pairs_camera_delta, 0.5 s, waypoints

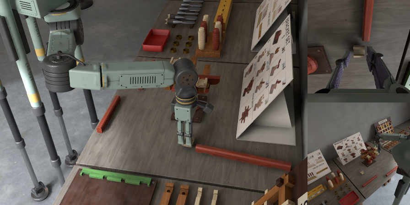R 112 106 1309, 8 78 62, -34 60 -72, 44. Base. Camera 939, -8 -79 -61

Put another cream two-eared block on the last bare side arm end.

position x=+2 y=+19 z=+15 rotation rx=-0.2 ry=-0.3 rz=-0.3
